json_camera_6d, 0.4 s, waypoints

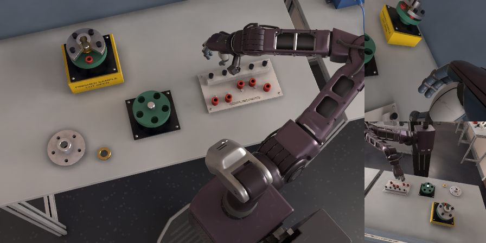R 95 -180 1298, 0 36 93, -79 -57 22, 28, tips 13 19 104, 19 59 105, 5 60 105, -8 34 55, -18 33 50. Base. Camera 2195, 0 -36 -93
{"arm": {"position": [0.095, -0.180, 1.298], "rotation": [-0.612, 0.737, -0.288, -0.791, -0.570, 0.221], "gripper": 0.028, "thumb": [0.013, 0.019, 0.104], "index": [0.019, 0.059, 0.105], "middle": [0.005, 0.060, 0.105], "ring": [-0.008, 0.034, 0.055], "little": [-0.018, 0.033, 0.050]}, "base": [0.000, 0.000, 0.000]}

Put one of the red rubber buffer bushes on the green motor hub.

{"arm": {"position": [0.107, -0.080, 1.412], "rotation": [-0.454, 0.830, -0.325, -0.891, -0.424, 0.164], "gripper": 0.030, "thumb": [0.013, 0.018, 0.104], "index": [0.020, 0.060, 0.105], "middle": [0.005, 0.061, 0.105], "ring": [-0.008, 0.033, 0.055], "little": [-0.019, 0.033, 0.050]}, "base": [0.000, 0.000, 0.000]}
